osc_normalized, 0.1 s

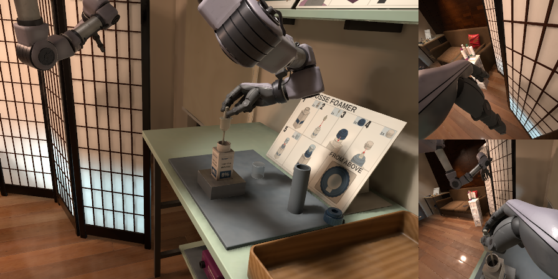R 253 -337 255, -58 48 -66, 48 85 20, 5, tips 15 36 123, 21 57 125, 5 55 125, -12 43 56, -28 40 51. L 410 416 344, 34 7 -94, 21 -98 0, 96, tips 15 12 123, 26 -105 124, 5 -106 125, -16 -106 122, -40 -102 103. Base. Camera -509 -739 495, 80 48 -36, 53 -84 6

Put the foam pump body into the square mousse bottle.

[-0.002, 0.001, -0.056, 0.000, 0.000, 0.000, 1.00, 0.000, 0.000, 0.000, 0.000, 0.000, 0.000, 0.000, 0.000, 0.000, 0.000, 0.000, 0.000, 0.000, 0.000, 0.000, 0.000, 0.000, 0.000, 0.000, 0.000, 0.000, -1.00, 0.000, 0.000, 0.000, 0.000, 0.000, 0.000, 0.000, 0.000, 0.000, 0.000, 0.000, 0.000, 0.000, 0.000, 0.000, 0.000, 0.000, 0.000]
